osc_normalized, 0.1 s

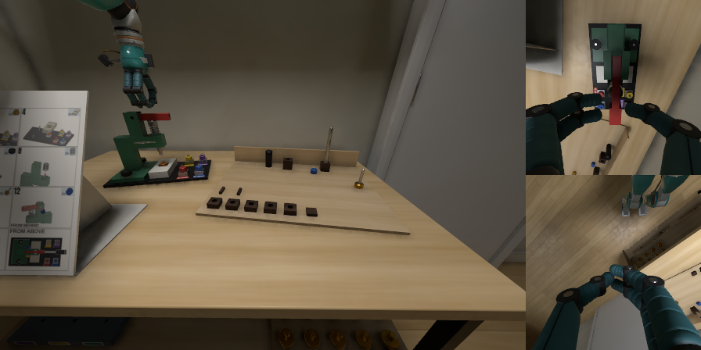R 332 -272 336, 0 1 -100, 0 100 1, 0, tips 0 -7 145, 12 3 146, -12 3 146. L 421 660 219, 0 -1 -100, 70 71 0, 28, tips 0 23 130, 12 -22 131, -12 -22 131. Base. Head 37 26. Camera 181 55 267, 72 54 -44, 60 -80 0

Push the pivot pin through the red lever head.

[0.000, 0.000, 0.000, 0.000, 0.000, 0.000, 1.00, 0.000, 0.000, 0.000, 0.000, 0.000, 0.000, 0.000, 0.000, 0.000, 0.043, -0.096, 0.001, 0.037, -0.092, -0.163, 0.42, 0.000, 0.000, 0.000, 0.000, 0.000, 0.000, 0.000, 0.000, 0.000, 0.000, 0.000, 0.000, 0.000, 0.000]
